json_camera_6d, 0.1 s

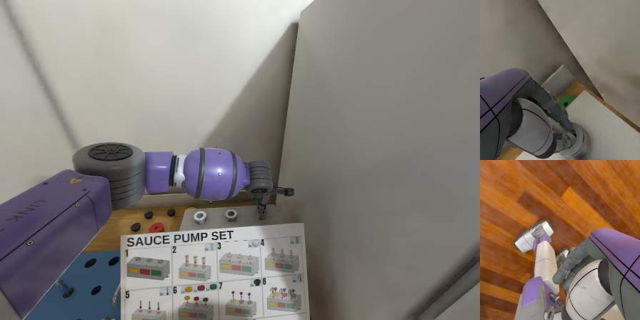R 188 881 172, -28 8 96, -23 96 -15, 30, tips 15 25 124, 21 69 125, 4 69 126, -12 70 122. L 77 172 577, 0 89 45, -18 44 -88, 2, tips 14 -40 124, 24 -57 125, 6 -57 124, -10 -43 56. Base. Camera 1355, 0 -89 -45
{"right": {"position": [0.188, 0.881, 0.172], "rotation": [0.931, 0.268, 0.250, -0.235, 0.960, -0.154], "gripper": 0.030, "thumb": [0.015, 0.025, 0.124], "index": [0.021, 0.069, 0.125], "middle": [0.004, 0.069, 0.126], "ring": [-0.012, 0.070, 0.122]}, "left": {"position": [0.077, 0.172, 0.577], "rotation": [0.984, 0.081, -0.158, -0.177, 0.444, -0.878], "gripper": 0.002, "thumb": [0.014, -0.040, 0.124], "index": [0.024, -0.057, 0.125], "middle": [0.006, -0.057, 0.124], "ring": [-0.010, -0.043, 0.056]}, "base": [0.000, 0.000, 0.000]}

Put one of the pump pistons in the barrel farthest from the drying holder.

{"right": {"position": [0.188, 0.881, 0.172], "rotation": [0.931, 0.268, 0.249, -0.235, 0.960, -0.154], "gripper": 0.030, "thumb": [0.015, 0.025, 0.124], "index": [0.021, 0.069, 0.125], "middle": [0.004, 0.069, 0.126], "ring": [-0.012, 0.070, 0.122]}, "left": {"position": [0.077, 0.172, 0.577], "rotation": [0.984, 0.081, -0.157, -0.177, 0.444, -0.878], "gripper": 0.000, "thumb": [0.016, -0.047, 0.122], "index": [0.023, -0.051, 0.123], "middle": [0.006, -0.055, 0.123], "ring": [-0.010, -0.042, 0.056]}, "base": [0.000, 0.000, 0.000]}
